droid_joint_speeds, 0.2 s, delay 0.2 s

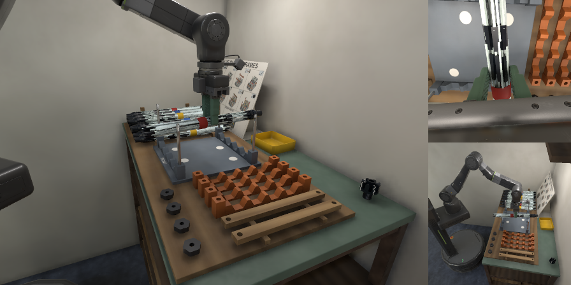R joints 45 52 61 0 67 -8, 451 -487 156, 0 0 -100, -60 -80 0, 31. Torso joints 443. Base. Camera -151 -734 343, 87 34 -37, 37 -93 1

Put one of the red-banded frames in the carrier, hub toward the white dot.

[0.01, 0.14, 0.05, -0.02, -0.21, 0.06, 1.00, 0.000, 0.000, 0.000, 0.00]
